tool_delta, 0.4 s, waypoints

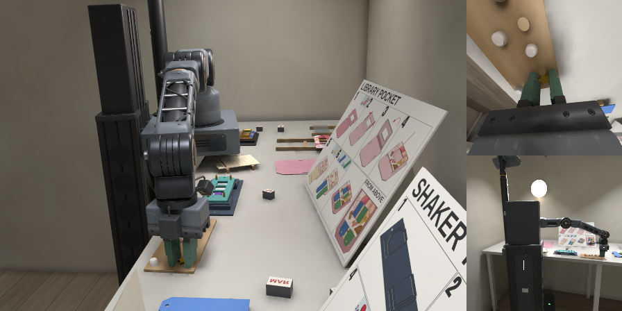R -108 382 677, 1 100 -1, 97 -1 -24, 19. Base. Camera 401, -1 28 96, 100 5 0

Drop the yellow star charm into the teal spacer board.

R500500490500500500497 B500500500
